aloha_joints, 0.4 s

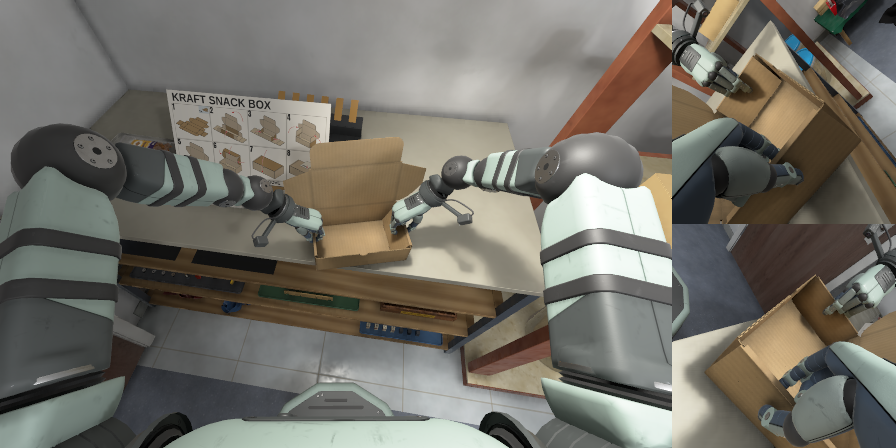R joints 107 13 2 69 -38 -43 -84, 531 -172 54, 0 -5 -100, -13 99 -5, 7, tips 13 28 103, 13 59 105, 5 37 59, -9 34 53. L joints 109 16 26 88 -9 -22 -87, 506 62 53, 2 -1 -100, -10 99 -1, 0, tips 14 -42 104, 13 -54 104, 5 -39 51, -8 -36 47. Torso joints 747. Base. Head 0 55. Camera 123 1 669, 57 0 -82, 0 -100 0
[1.902, 0.278, 0.447, 1.533, -0.159, -0.391, -1.523, 0.00, 0.014, -0.042, 0.104, 0.013, -0.054, 0.104, 0.005, -0.039, 0.051, -0.008, -0.036, 0.047, 1.859, 0.234, 0.036, 1.201, -0.656, -0.754, -1.473, 0.09, 0.013, 0.028, 0.103, 0.013, 0.059, 0.105, 0.005, 0.037, 0.059, -0.009, 0.034, 0.053, 0.747, 0.000, 0.000, 0.000, -0.002, 0.962]

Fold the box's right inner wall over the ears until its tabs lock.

[1.902, 0.278, 0.447, 1.532, -0.159, -0.393, -1.522, 0.00, 0.018, -0.074, 0.084, 0.018, -0.029, 0.093, 0.005, -0.037, 0.054, -0.009, -0.036, 0.046, 1.857, 0.242, 0.040, 1.196, -0.659, -0.758, -1.472, 0.01, 0.013, 0.030, 0.103, 0.014, 0.052, 0.104, 0.005, 0.037, 0.060, -0.009, 0.034, 0.053, 0.746, 0.000, 0.000, 0.000, -0.003, 0.962]
